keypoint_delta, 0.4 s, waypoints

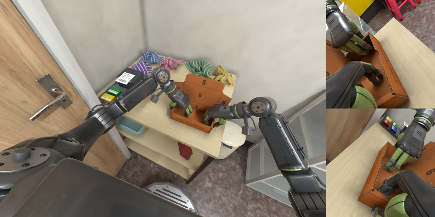R 226 513 316, -4 100 5, -87 -6 49, 8, tips 14 32 125, 23 55 124, 6 56 124, -10 44 55, -22 42 50. L 81 516 390, 1 100 9, -92 -3 40, 60, tips 15 -11 124, 24 -91 125, 6 -82 125, -10 -41 60, -21 -40 54. Base. Camera 1335, 0 78 63, 100 0 0

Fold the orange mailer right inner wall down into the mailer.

R501504501506500493492500501t500496500i500505500m500504500r500499500l500500500 L500509499497498500489502505t500500500i500506500m500499500r500500504l500501503 B501500500
